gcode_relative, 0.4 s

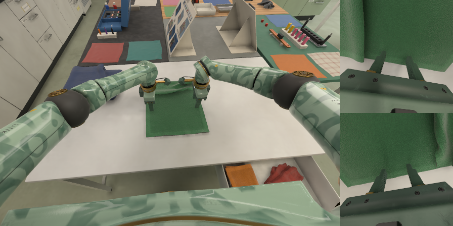R 557 -181 855, 2 0 -100, 100 1 2, 50. L 557 49 856, 2 1 -100, -100 1 -2, 51. Base. Head -5 56. Camera 121 -6 1411, 56 -5 -83, -9 -100 0

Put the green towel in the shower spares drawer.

T1 G91 G1 X-1.3 Y-0.8 Z-14.6 A0.0 B0.7 C0.0 S50.4
T2 G91 G1 X-1.1 Y0.2 Z-15.9 A-0.1 B0.8 C0.3 S51.0
